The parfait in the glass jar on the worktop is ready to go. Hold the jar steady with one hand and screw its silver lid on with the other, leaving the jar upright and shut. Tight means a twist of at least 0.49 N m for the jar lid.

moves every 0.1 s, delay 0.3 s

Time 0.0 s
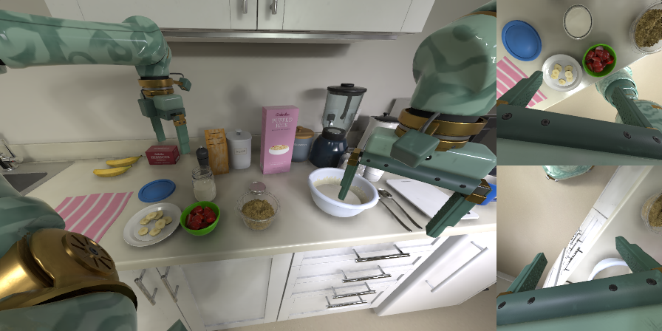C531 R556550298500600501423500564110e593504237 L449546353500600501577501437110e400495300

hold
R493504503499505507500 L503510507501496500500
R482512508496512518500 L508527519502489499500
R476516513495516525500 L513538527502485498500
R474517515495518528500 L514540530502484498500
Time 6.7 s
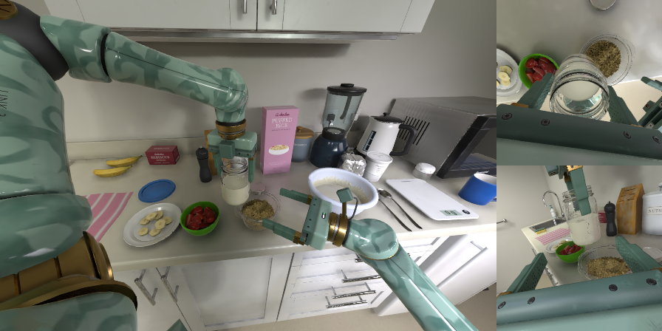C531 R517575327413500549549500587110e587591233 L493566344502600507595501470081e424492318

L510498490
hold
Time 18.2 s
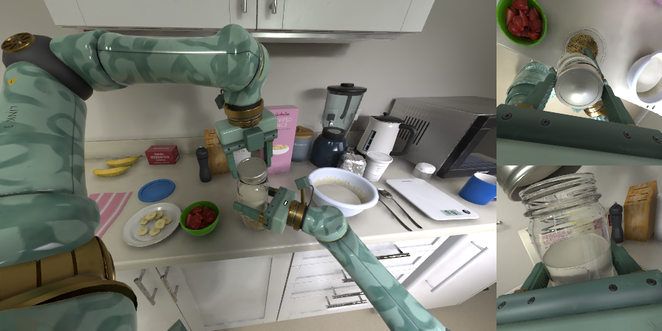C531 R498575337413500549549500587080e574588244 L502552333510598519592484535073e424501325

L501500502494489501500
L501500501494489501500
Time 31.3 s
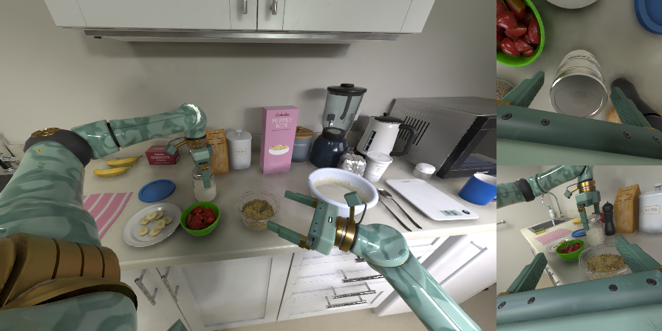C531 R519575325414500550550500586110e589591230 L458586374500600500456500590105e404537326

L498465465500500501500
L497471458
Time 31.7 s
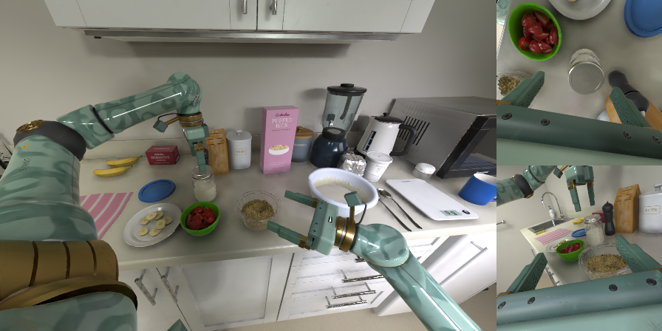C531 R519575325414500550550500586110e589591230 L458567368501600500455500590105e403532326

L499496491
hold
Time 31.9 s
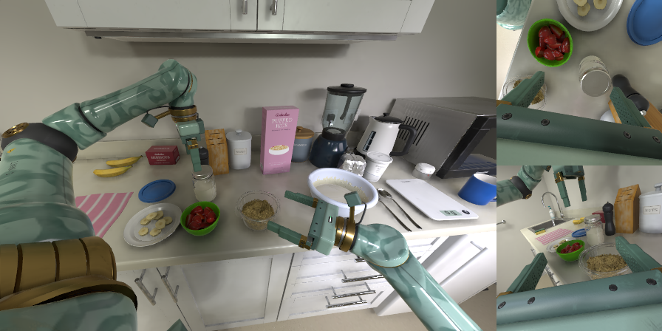C531 R519575325414500550550500586110e589591231 L457561359500600501455499590105e401533324

hold
hold
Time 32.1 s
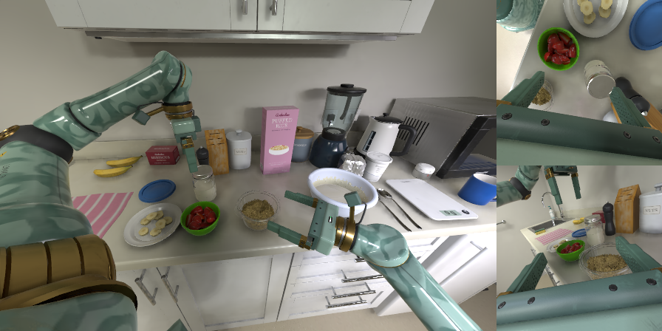C531 R519575325414500550550500586110e589591231 L457559355500600501455499590105e399533322

hold
hold
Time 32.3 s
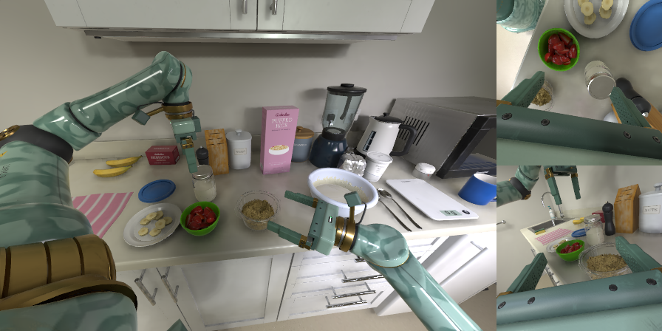C531 R519575325414500550550500586110e589591230 L457559355500600500455500589105e399533322

hold
hold
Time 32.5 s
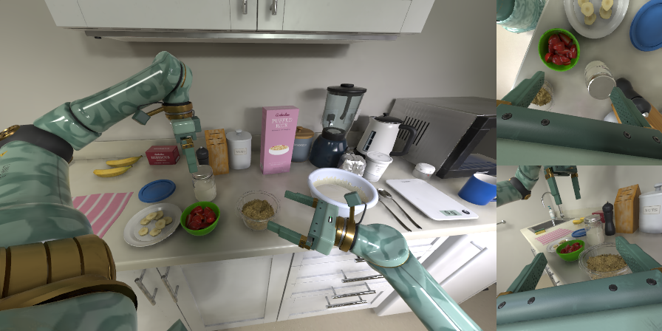C531 R519575325414500550550500586110e589591231 L457559355500600500455500589105e399533322

hold
hold
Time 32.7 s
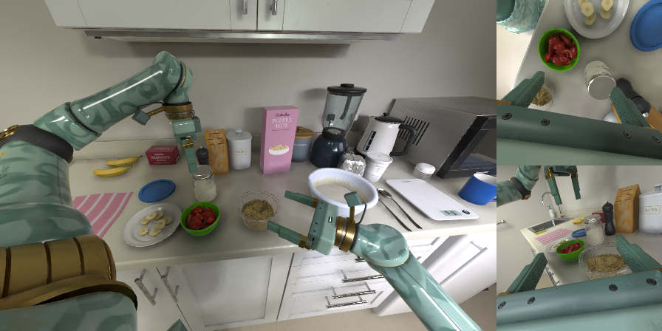C531 R519575325414500550550500586110e589591230 L457559355500600500455500589105e399533322

hold
hold
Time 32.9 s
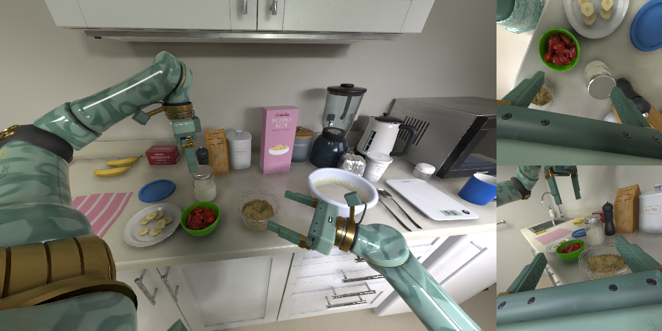C531 R519575325414500550550500586110e589591230 L457559355500600500455500589105e399533322

hold
hold
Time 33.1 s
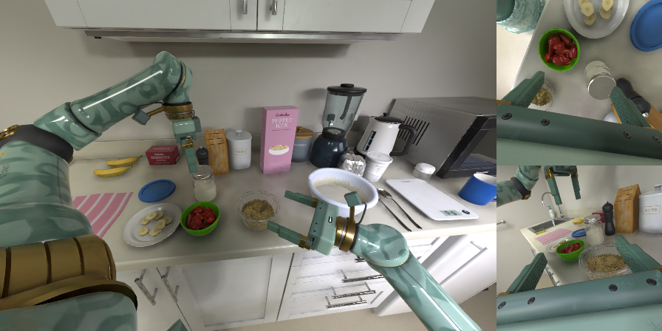C531 R519575325414500550550500586110e589591230 L457559355500600500455500589105e399533322

done
